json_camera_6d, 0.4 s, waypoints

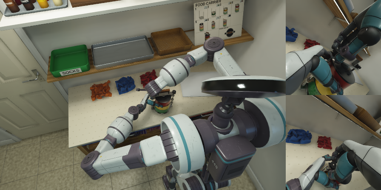R 76 -5 1249, 3 58 81, 24 -80 56, 41, tips 21 27 153, 34 89 154, 9 88 155. L 132 33 1324, 96 2 27, 14 81 -57, 115, tips 22 10 153, 30 -127 155, 6 -125 155. Base. Camera 2036, -2 -58 -81
{"right": {"position": [0.076, -0.005, 1.249], "rotation": [-0.971, -0.172, 0.164, 0.236, -0.796, 0.558], "gripper": 0.041, "thumb": [0.021, 0.027, 0.153], "index": [0.034, 0.089, 0.154], "middle": [0.009, 0.088, 0.155]}, "left": {"position": [0.132, 0.033, 1.324], "rotation": [0.231, -0.591, -0.773, 0.143, 0.806, -0.574], "gripper": 0.115, "thumb": [0.022, 0.010, 0.153], "index": [0.030, -0.127, 0.155], "middle": [0.006, -0.125, 0.155]}, "base": [0.000, 0.000, 0.000]}

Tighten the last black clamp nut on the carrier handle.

{"right": {"position": [0.076, -0.007, 1.249], "rotation": [-0.860, 0.429, -0.276, -0.510, -0.690, 0.514], "gripper": 0.041, "thumb": [0.021, 0.027, 0.153], "index": [0.033, 0.089, 0.155], "middle": [0.009, 0.088, 0.154]}, "left": {"position": [0.131, 0.033, 1.324], "rotation": [0.231, -0.592, -0.772, 0.138, 0.805, -0.577], "gripper": 0.101, "thumb": [0.020, -0.016, 0.157], "index": [0.029, -0.118, 0.158], "middle": [0.006, -0.112, 0.156]}, "base": [0.000, 0.000, 0.000]}
